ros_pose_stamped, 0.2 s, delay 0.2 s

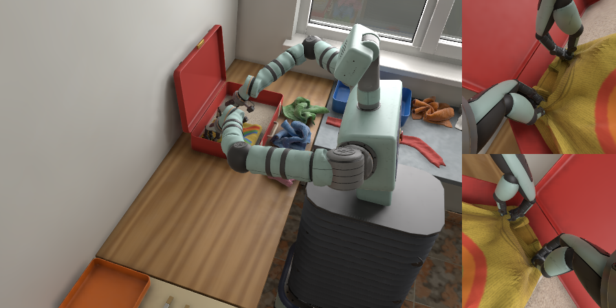R 597 -205 48, 0 0 -100, 96 28 0, 0, tips 12 44 100, 17 45 104, 4 47 104. L 605 -87 36, 0 0 -100, -94 35 0, 0, tips 10 -40 101, 19 -46 105, 4 -48 105. Base. Camera 145 1170 1171, 22 -71 -67, -94 -33 4
right_pose: {position: {x: 0.5974, y: -0.2052, z: 0.0477}, orientation: {x: 0.601, y: 0.799, z: -0.001, w: 0.001}}
right_gripper: {position: 0.0000}
right_thumb: {thumb_x: 0.0124, thumb_y: 0.0436, thumb_z: 0.0996}
right_index: {index_x: 0.0169, index_y: 0.0455, index_z: 0.1042}
right_middle: {middle_x: 0.0038, middle_y: 0.0468, middle_z: 0.1043}
left_pose: {position: {x: 0.6052, y: -0.0867, z: 0.0363}, orientation: {x: -0.572, y: 0.820, z: 0.001, w: 0.002}}
left_gripper: {position: 0.0000}
left_thumb: {thumb_x: 0.0102, thumb_y: -0.0396, thumb_z: 0.1011}
left_index: {index_x: 0.0194, index_y: -0.0464, index_z: 0.1046}
left_middle: {middle_x: 0.0038, middle_y: -0.0475, middle_z: 0.1047}
base: {forward: 0.0000, left: 0.0000, turn_left: 0.000}

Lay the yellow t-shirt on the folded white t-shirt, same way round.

right_pose: {position: {x: 0.6017, y: -0.2059, z: 0.0560}, orientation: {x: 0.600, y: 0.800, z: 0.006, w: 0.008}}
right_thumb: {thumb_x: 0.0164, thumb_y: 0.0599, thumb_z: 0.0899}
right_index: {index_x: 0.0167, index_y: 0.0287, index_z: 0.0957}
right_middle: {middle_x: 0.0042, middle_y: 0.0384, middle_z: 0.0999}
left_pose: {position: {x: 0.6070, y: -0.0863, z: 0.0478}, orientation: {x: -0.575, y: 0.818, z: -0.006, w: 0.008}}
left_thumb: {thumb_x: 0.0161, thumb_y: -0.0602, thumb_z: 0.0897}
left_index: {index_x: 0.0164, index_y: -0.0274, index_z: 0.0955}
left_middle: {middle_x: 0.0042, middle_y: -0.0377, middle_z: 0.0997}
base: {forward: 0.0000, left: 0.0001, turn_left: 0.000}
